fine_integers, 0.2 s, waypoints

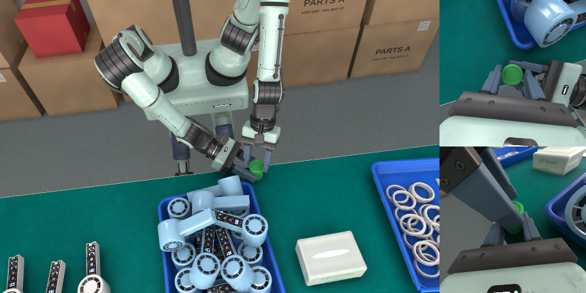R 331 160 21, 45 81 -38, 87 -49 0, 38. L 335 164 62, 30 -16 -94, -45 -89 0, 47. Camera 901 61 842, -64 0 -77, 10 99 -7
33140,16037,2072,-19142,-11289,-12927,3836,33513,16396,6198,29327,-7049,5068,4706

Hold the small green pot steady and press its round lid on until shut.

33146,16036,2077,-19154,-11293,-12936,3252,33507,16388,6031,29329,-7049,5070,3700
